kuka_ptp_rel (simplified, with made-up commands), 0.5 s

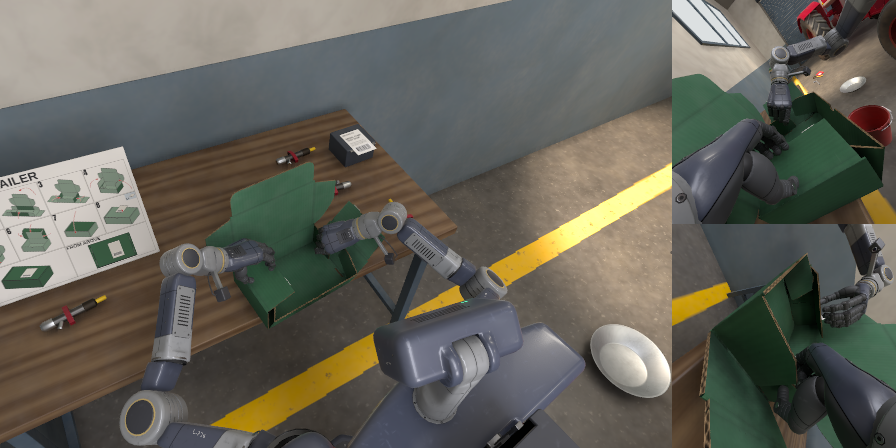R joints 60 62 -68 93 85 -63 -80, 570 -211 45, 63 -1 -77, 4 100 2, 0, tips 18 37 106, 19 51 107, 6 45 62, -10 43 56, -22 41 51. L joints 26 78 -66 65 114 -74 -57, 548 7 106, 0 -32 -95, 0 95 -32, 41, tips 15 -20 124, 21 -76 125, 4 -77 125, -13 -77 122, -28 -79 109. Torso joints 425. Base. Camera -49 333 1085, 48 -45 -75, -60 -79 9

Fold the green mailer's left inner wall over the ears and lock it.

R: PTP_REL {A1 -0.86, A2 4.64, A3 3.49, A4 0.69, A5 2.95, A6 -4.69, A7 4.44}
R: GRIP(2.5)
R: SET_thumb({thumb_x -1.8, thumb_y -10.9, thumb_z 2.5})
R: SET_index({index_x -2.9, index_y 11.6, index_z 5.2})
L: PTP_REL {A1 0.10, A2 -0.06, A3 -0.01, A4 0.19, A5 -0.04, A6 0.05, A7 0.05}
L: GRIP(47.2)
L: SET_thumb({thumb_x 0.2, thumb_y 2.3, thumb_z 0.1})
